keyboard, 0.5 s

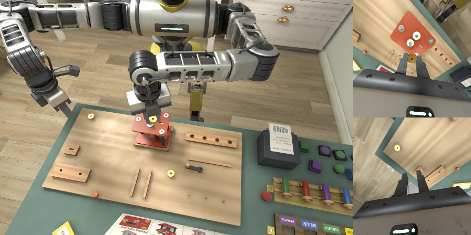R -357 557 380, 0 100 0, 72 0 -69, 24. L -74 542 341, 0 100 0, 95 0 30, 22. Base. Camera 742, 0 84 54, 100 0 0

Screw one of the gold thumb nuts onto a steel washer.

L> a51 f14 w35 q16 x11
